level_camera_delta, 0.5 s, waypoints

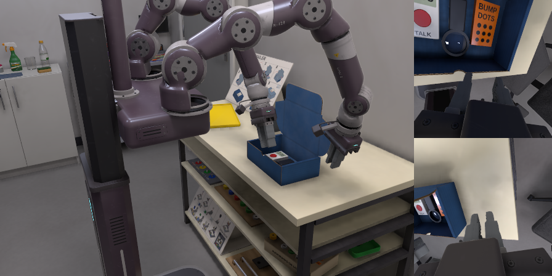R 357 507 969, -9 95 31, 36 32 -88, 12. L 189 515 1135, 16 91 -38, 34 -41 -85, 37. Base. Camera 635, -2 39 92, 100 4 0

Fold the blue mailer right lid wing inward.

R499502527503500500500 L500500500500500500500 B500500500
